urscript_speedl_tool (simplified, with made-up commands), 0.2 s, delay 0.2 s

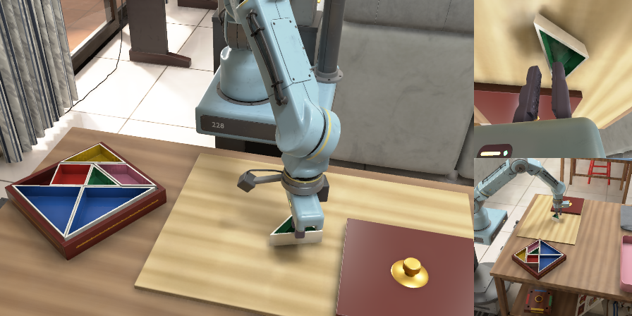R 110 661 687, 0 100 0, -11 0 99, 15. Camera 718, 0 60 80, 100 -1 0

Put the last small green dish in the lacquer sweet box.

speedl(in_tool([0.002, -0.007, 0.005, 0.00, 0.00, 0.00]), a=5)
rq_move(255)
